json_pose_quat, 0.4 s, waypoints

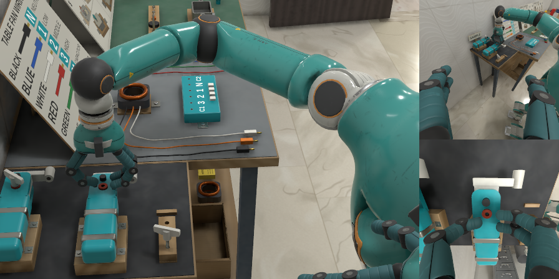R 462 -429 80, 1 1 -100, -94 33 0, 20, tips 0 -19 129, 12 18 131, -12 18 131. L 330 107 328, 32 -83 -46, -94 -34 -5, 126, tips 0 75 145, 12 -74 147, -12 -74 147. Base. Camera 726 516 907, -37 -71 -60, -89 46 0
{"right": {"position": [0.462, -0.429, 0.080], "rotation": [0.004, -0.577, 0.817, 0.001], "gripper": 0.020, "thumb": [0.000, -0.019, 0.129], "index": [0.012, 0.018, 0.131], "middle": [-0.012, 0.018, 0.131]}, "left": {"position": [0.330, 0.107, 0.328], "rotation": [0.281, 0.691, -0.502, 0.439], "gripper": 0.126, "thumb": [0.000, 0.075, 0.145], "index": [0.012, -0.074, 0.147], "middle": [-0.012, -0.074, 0.147]}, "base": [0.000, 0.000, 0.000]}

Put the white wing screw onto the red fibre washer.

{"right": {"position": [0.430, -0.350, 0.084], "rotation": [0.019, -0.795, 0.604, 0.048], "gripper": 0.022, "thumb": [0.000, -0.020, 0.129], "index": [0.012, 0.019, 0.131], "middle": [-0.012, 0.019, 0.131]}}
